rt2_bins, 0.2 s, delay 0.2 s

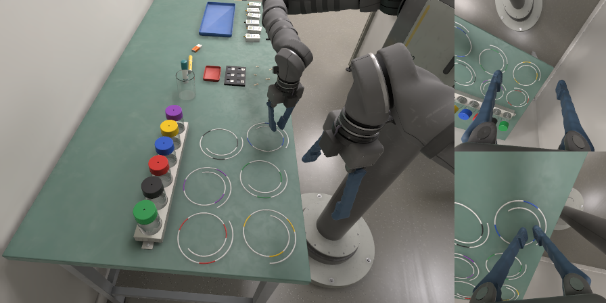R 387 -135 852, 0 0 -100, -99 -12 0, 13. L 446 208 1030, 0 0 -100, 0 100 0, 124. Camera 727 450 1490, -18 -61 -77, -97 24 3

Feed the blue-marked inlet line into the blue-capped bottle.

0 128 128 128 128 128 128 228 128 128 128 128 128 128 0
